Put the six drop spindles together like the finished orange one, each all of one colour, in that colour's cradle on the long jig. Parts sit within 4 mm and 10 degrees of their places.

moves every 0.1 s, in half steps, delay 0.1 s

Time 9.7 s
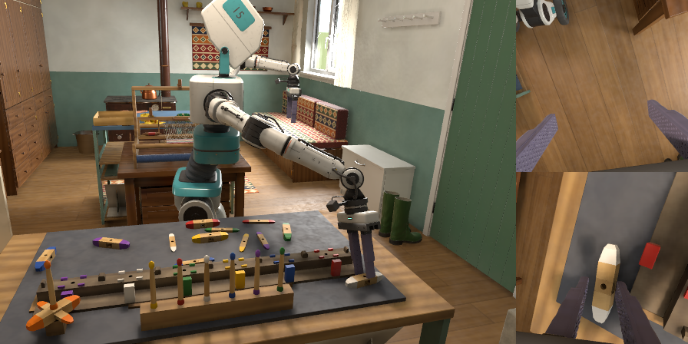C519 R581659481516593466461537584039e505570530 L547604773500600500489500599128e473528785

R500510500
hold
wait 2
R502500501500500500461
hold
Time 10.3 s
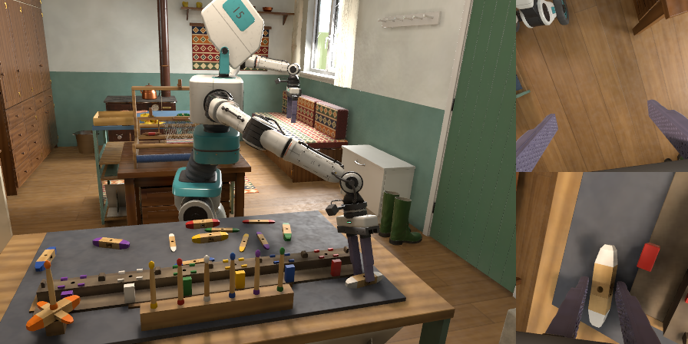C519 R581660481516593466461537584039e505570530 L547604773500600500489500599128e473528785

R500500500
hold
hold
hold
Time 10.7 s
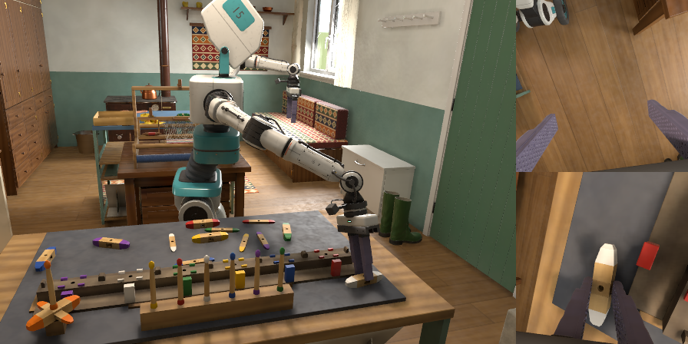C519 R581659481516593466461537584028e505570530 L547604773500600500489500599128e473528785

R498494499
R498476499
R495452503
R486428514
